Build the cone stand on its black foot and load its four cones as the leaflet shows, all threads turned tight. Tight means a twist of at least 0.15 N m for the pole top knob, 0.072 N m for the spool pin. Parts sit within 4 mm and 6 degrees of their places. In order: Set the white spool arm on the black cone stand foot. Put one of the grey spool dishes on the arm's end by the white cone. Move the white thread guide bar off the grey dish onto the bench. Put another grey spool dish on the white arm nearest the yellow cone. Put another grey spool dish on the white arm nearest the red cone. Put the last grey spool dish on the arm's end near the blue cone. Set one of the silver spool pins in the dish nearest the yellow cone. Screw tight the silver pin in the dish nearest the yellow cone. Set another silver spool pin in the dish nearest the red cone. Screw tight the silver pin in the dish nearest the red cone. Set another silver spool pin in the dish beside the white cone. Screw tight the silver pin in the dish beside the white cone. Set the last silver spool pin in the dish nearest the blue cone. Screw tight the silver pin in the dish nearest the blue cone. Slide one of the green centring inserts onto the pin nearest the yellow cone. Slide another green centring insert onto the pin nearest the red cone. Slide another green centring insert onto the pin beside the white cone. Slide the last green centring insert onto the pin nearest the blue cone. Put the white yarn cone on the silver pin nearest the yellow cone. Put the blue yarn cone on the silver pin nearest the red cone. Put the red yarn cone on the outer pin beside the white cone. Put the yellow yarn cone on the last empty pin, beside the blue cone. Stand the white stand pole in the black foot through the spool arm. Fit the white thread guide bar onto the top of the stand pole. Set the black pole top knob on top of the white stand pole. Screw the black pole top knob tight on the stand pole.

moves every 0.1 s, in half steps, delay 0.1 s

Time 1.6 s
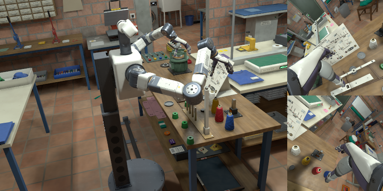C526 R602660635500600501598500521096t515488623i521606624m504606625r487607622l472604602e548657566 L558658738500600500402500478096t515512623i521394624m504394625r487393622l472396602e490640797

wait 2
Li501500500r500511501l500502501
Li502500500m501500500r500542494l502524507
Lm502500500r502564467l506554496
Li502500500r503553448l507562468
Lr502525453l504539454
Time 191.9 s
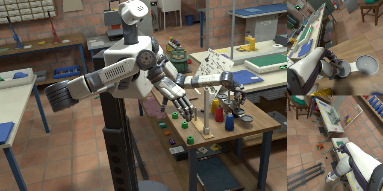C526 R517624466500600500582500443096t515488623i521606624m504606625r487607622l472604602e417597465 L633714632501600498425500434016t515469624i524438625m506438625r490460566l478460559e543682654

L500500498501376504500l501501501
L497500496503390504500t501500500
L497502494503432504500
hold
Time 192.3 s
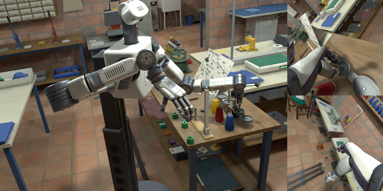C526 R517624466500600500582500443096t515488623i521606624m504606625r487607622l472604602e417596465 L633714632501600499491499400016t515469624i524438625m506438625r490460566l479461560e553675635

L496500501500496502500
hold
Lt500498500i500501500m500501500
L502502498500502500500t500495500i500504500m500504500
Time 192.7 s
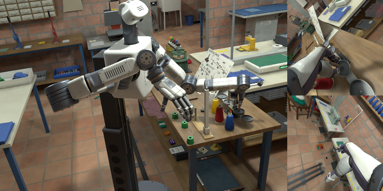C526 R517624467500600500582500443096t515488623i521606624m504606625r487607622l472604602e417596465 L632714632500600500496500400016t515469624i524438625m506438625r490460566l479461560e553675634

L502502498500506500500
L500502500500508500500t500496500i500504500m500504500
L498500502500510500500t500501500i500504500m500504500
L498500502500510500500t500501500i500504500m500504500
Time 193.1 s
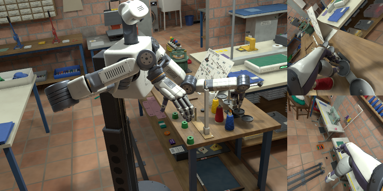C526 R517624466500600500582500443096t515488623i521606624m504606625r487607622l472604602e417596465 L633714631500600500492500400008t515465625i524442625m506442625r490460566l479461560e553675635

L500502500500510500500i500505500m500504500
L500502500500514500500i499500500m500504500
L500500498500522500500m501502501
L500500500500552500500t500493498i499503499m500501499l500500499e475522550
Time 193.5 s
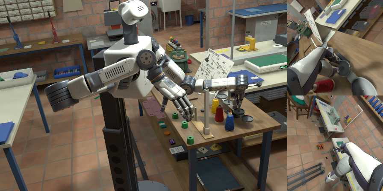C526 R517624467500600500582500443096t515488623i521606624m504606625r487607622l472604602e417596465 L633715632500600500484500401007t515467625i524444626m506446625r490460566l479461560e551677637

L500500500500586500500t501487496i499507497m500503497r500500497l500500498
L500502500500610500500t500489497i499507498l501500497
L500500500500618500500t500489497i499507498m500504498r500500497e451516617
L500500500498618500500t501488496i498508497m500505498r500500497l501499497
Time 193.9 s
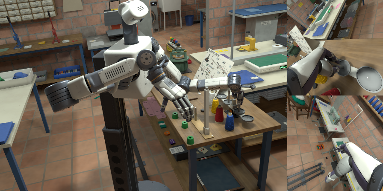C526 R517624467500600500582500443096t515488623i521606624m504606625r487607622l472604602e417596465 L633715631500600500433500426004t515464624i524444626m506446624r490460564l479461558e542682655

L500500500498620500500t501487496i498509497r500500497
L500500498498620498500t501485495i497510496m499507497r500500497l500500498
L500500498498620498500r500500497l500500498
L500500498498616498500l500500498
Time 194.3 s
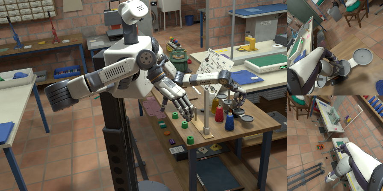C526 R517624467500600500582500443096t515488623i521606624m504606625r487607622l472604602e417596465 L632715632500600500400500498003t515464624i524444626m506446625r491460560l479461555e538677677

L500500500500610500500m500506497r500499497l500499498
L502498500500608500500
L502498498498606500500
L502500500498606500500t502485494r499499499l500499499
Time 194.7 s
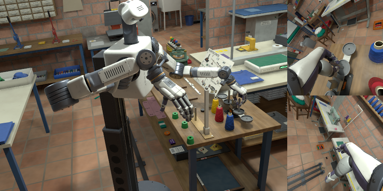C526 R517624467500600500582500443096t515488623i521606624m504606625r487607622l472604602e417596465 L632715632500600501425499567003t515464624i523444626m506447625r491460557l479460552e545666687

L500500500498608500500
L500500498500612500500
L500500498500616500500t501485495i498511496m500505498r500498499l500499499
L502498498500610500500
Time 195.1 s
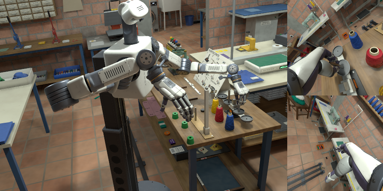C526 R517624467500600500582500443096t515488623i521606624m504606625r487607622l472604602e417596465 L632715632500600500488500599003t516464624i523444626m506447624r490459557l478459552e558659677

L500498498498572500500
hold
hold
hold
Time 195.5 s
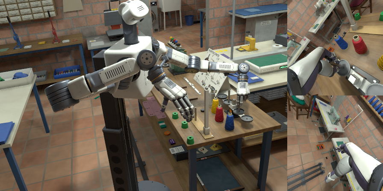C526 R517624466500600500582500443096t515488623i521606624m504606625r487607622l472604602e417596465 L633715631500600499530501596003t516464624i524444626m506447625r490457556l478458551e565655669

hold
hold
L500500498502496500500t500487496i498508497m500503498
L500498500500492500500t500495499i499503499m500501500
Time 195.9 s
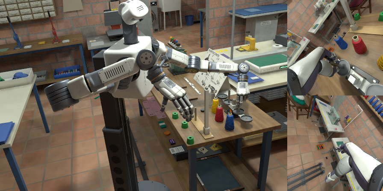C526 R517624467500600500582500443096t515488623i521606624m504606625r487607622l472604602e417596465 L632715631500600499529501596003t516464624i524444626m506447625r490457556l478458551e565655668

L500498500500484500500t500501500i500499500m500499500
L500500500500470500500t500503500i500497500m500497500
L500500500500438500500t500505500i500495500m500495500
L500500500500406500500e427536579
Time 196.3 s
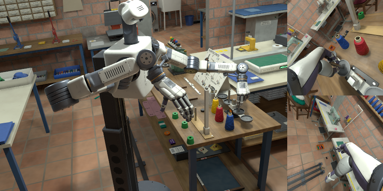C526 R517624467500600500582500443096t515488623i521606624m504606625r487607622l472604602e417596465 L633715631500600500515500599008t515467624i524442626m506445625r490457556l478458551e560658674

L498500502500390500500m500497500
L498500500500390500500t500499500i500498500m500496500r500502503l500500502e426532561
L498500500498394498500t500499500r500502506l500501504
L500500498498398498500r500501504
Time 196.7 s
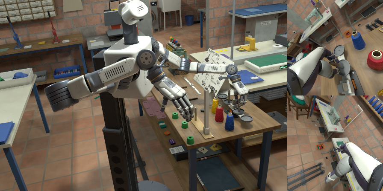C526 R517624467500600500582500443096t515488623i521606624m504606625r487607622l472604602e417597465 L632715632500600500447499585015t515469624i524438626m506440625r490458557l478458552e546665686

L502500498498396500500r500500503l501502505
L502500498500394500500r500500502l501502504e467548467
L500500498500388500500
L500500500500382500500r500500502l500501502
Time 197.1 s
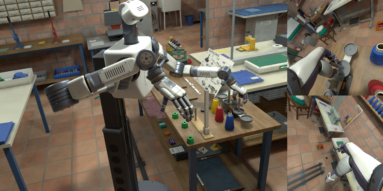C526 R517624467500600500582500443096t515488623i521606624m504606625r487607622l472604602e417596465 L633715631500600500405500531016t515469624i524438626m506438625r490459562l479461558e540673682

L500502500500378502500r500500502l500500502
L502502500500378502500r500500502
L500502498502376502500r500500502
L500502500502376502500
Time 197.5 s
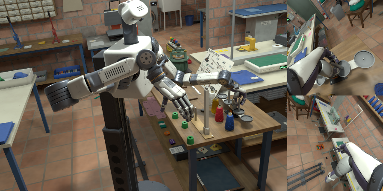C526 R517624467500600500582500443096t515488623i521606624m504606625r487607622l472604602e417596465 L633714632501600498412500453016t515469624i524438626m506438625r490459564l478461560e541681661

L500502498501378504500r500501501e553484380
L500502498501378504500
L500500498501388504500
L497500494503428504500
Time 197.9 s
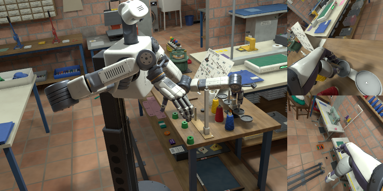C526 R517624467500600500582500443096t515488623i521606624m504606625r487607622l472604602e417596465 L633715632501600499475499403016t515469625i524438626m506438625r490460566l479461560e552676640

hold
hold
hold
Lt500498500i500502500m500501500
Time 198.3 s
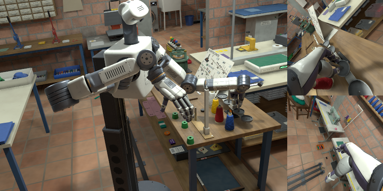C526 R517624467500600500582500443096t515488623i521606624m504606625r487607622l472604602e417596465 L632714631500600500496500400016t515469625i524438626m506438625r490460566l479461560e554674636

L500502500500502500500t500494500i500506500m500505500
L500502500500506500500i500506500
L500500500500508500500t500495500i500507500m500505500
L500500500500510500500t500500499i500507500m500505500
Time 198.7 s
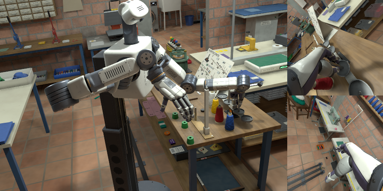C526 R517624466500600500582500443096t515488623i521606624m504606625r487607622l472604602e417596465 L632715631500600500493500400007t515465625i524443626m506442625r490460566l479461560e553675637

L500500500500510500500t500496499i500503499m500501499
L498502500500510500500t501489496i499504497m500504497r500499499l500500498
L498500500498516500500t502482494i498505496m500505496r500500497l501500497
L500500500500530500500t502481493i498507497m500507497
